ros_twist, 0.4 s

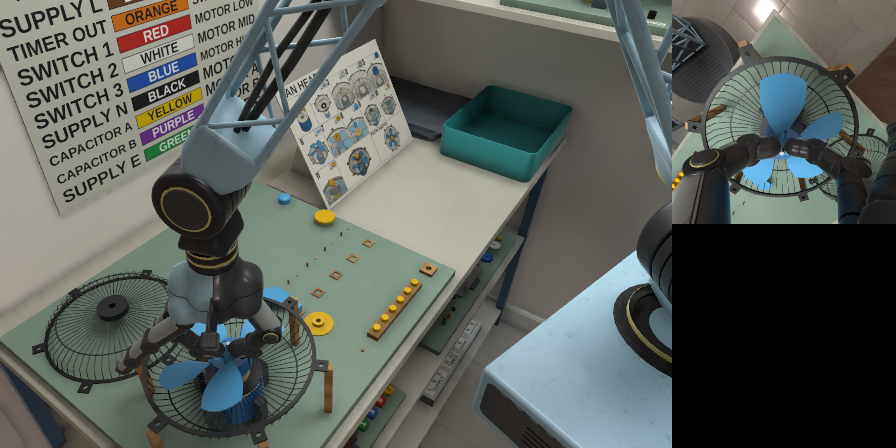R 447 417 167, 2 3 -100, 57 82 3, 4, tips 0 -16 158, 30 126 155, 0 11 160, -30 109 170. Base. Camera -1 584 763, 61 -49 -63, -61 -79 2

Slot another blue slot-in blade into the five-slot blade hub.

twist: {linear: {x: 0.000, y: 0.000, z: -0.008}, angular: {x: 0.01, y: 0.02, z: 0.00}}
gripper: {position: 0.000}
thumb: {thumb_x: 0.000, thumb_y: 0.000, thumb_z: 0.000}
index: {index_x: 0.000, index_y: 0.000, index_z: 0.000}
middle: {middle_x: 0.000, middle_y: 0.000, middle_z: 0.000}
ring: {ring_x: 0.000, ring_y: 0.000, ring_z: 0.000}
cmd_vel: {linear: {x: 0.000, y: 0.000}, angular: {z: 0.000}}
